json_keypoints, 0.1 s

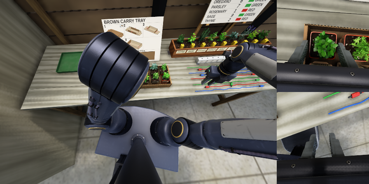R 359 -337 162, 0 0 -100, 0 -100 0, 26. L 428 113 83, 43 11 -90, 25 -97 0, 61. Base. Camera 29 9 642, 38 7 -92, 18 -98 0
{"right": {"points": [359.6, -336.8, 282.4, 359.2, -313.5, 162.4, 359.1, -360.0, 162.4]}, "left": {"points": [376.7, 99.5, 191.2, 437.7, 73.3, 83.3, 417.8, 151.9, 83.5]}, "base": [0.0, 0.0, 0.000]}

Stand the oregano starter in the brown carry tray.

{"right": {"points": [359.5, -336.7, 282.3, 359.1, -313.5, 162.3, 359.0, -359.9, 162.3]}, "left": {"points": [376.6, 98.4, 229.6, 437.7, 72.3, 121.8, 417.7, 151.0, 121.9]}, "base": [0.0, -0.2, 0.000]}
